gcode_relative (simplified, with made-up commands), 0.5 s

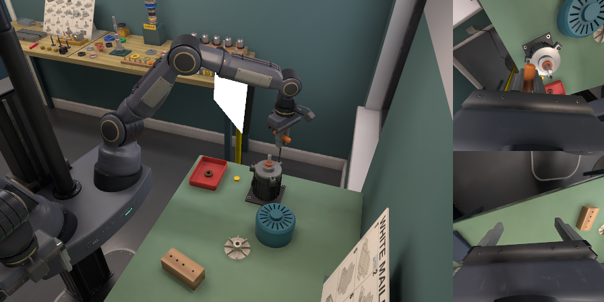R 318 -289 1081, 0 0 -100, 0 100 0, 110. L 511 476 1035, 0 0 -100, -30 -95 0, 16. Camera 841 -414 1751, -41 66 -63, 85 52 0

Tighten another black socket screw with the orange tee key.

T2 G91 G1 X0.5 Y0.5 Z-0.2 A0.0 B0.1 C-63.3 S0.0
